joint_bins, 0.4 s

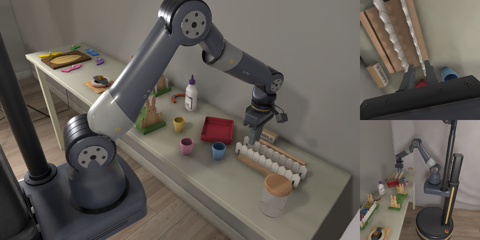R joints 13 47 73 0 60 68, 572 -116 943, 0 0 -100, -99 -15 0, 24. Torso joints 534. Base. Camera -64 -529 1501, 50 66 -56, 81 -59 2

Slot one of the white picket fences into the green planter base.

143 142 117 128 125 113 55 128 128 128 128
